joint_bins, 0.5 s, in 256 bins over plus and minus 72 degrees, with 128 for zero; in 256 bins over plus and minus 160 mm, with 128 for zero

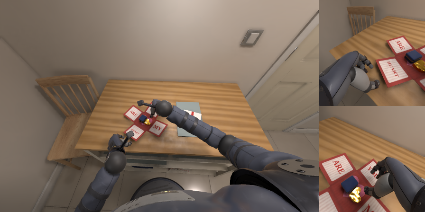R joints 28 21 -49 106 7 -78 74, 536 -51 55, 8 30 -95, 96 -27 0, 27, tips 15 18 124, 15 76 125, 6 44 74, -10 40 66, -22 39 59. L joints -12 17 -36 127 -29 -78 93, 401 112 28, 34 -34 -87, -71 -70 0, 24, tips 15 -19 124, 15 -73 125, 6 -44 74, -10 -40 66, -22 -39 60. Torso joints 731. Base. Head -12 52. Camera 124 -15 636, 61 -12 -78, -20 -98 0

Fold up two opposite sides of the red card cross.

141 141 127 115 168 155 88 71 128 128 128 128 128 128 128 128 128 128 128 128 128 128 128 128 128 128 128 128 128 128 72 128 128 127 128 128 128 128 128 128 128 128 129 129 128 128 128 128 128 128 128 128
